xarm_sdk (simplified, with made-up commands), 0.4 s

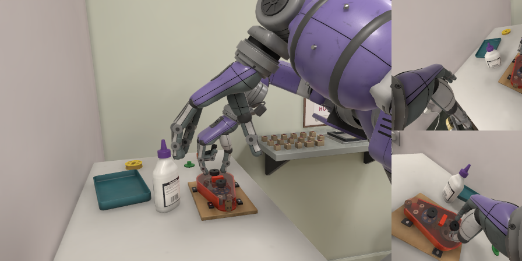R 460 -86 962, 0 0 -100, 99 16 0, 17, tips 15 24 124, 15 70 126, 7 44 74, -10 40 66. L 464 222 1109, 0 0 -100, -98 20 0, 96, tips 15 12 123, 21 -106 124, 4 -106 125, -13 -107 122. Base. Camera 491 721 1261, 1 -97 -23, -100 0 -5
right.set_servo_cartesian([459.9, -85.9, 961.7, -180.0, -0.1, 99.4])
right.set_gripper_position(155)
right.move_thumb(15.0, 24.2, 124.4)
right.move_index(15.3, 69.7, 125.7)
right.move_middle(6.6, 43.6, 74.0)
right.move_ring(-10.0, 40.5, 65.5)
left.set_servo_cartesian([464.2, 222.4, 1109.5, 179.9, 0.0, -101.3])
left.set_gripper_position(850)
left.move_thumb(15.0, 12.0, 123.1)
left.move_index(21.1, -105.7, 124.2)
left.move_middle(4.0, -106.2, 125.3)
left.move_ring(-12.6, -106.9, 121.5)
base.move(0.0, 0.0, 0.0)

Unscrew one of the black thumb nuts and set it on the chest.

right.set_servo_cartesian([459.8, -85.6, 961.7, -180.0, -0.1, 99.4])
right.set_gripper_position(85)
right.move_thumb(15.0, 29.2, 124.4)
right.move_index(15.3, 63.7, 125.7)
right.move_middle(6.5, 42.8, 73.3)
right.move_ring(-9.9, 40.4, 65.2)
left.set_servo_cartesian([464.2, 222.8, 1109.4, 179.9, 0.0, -101.3])
base.move(-0.1, -0.1, 0.0)
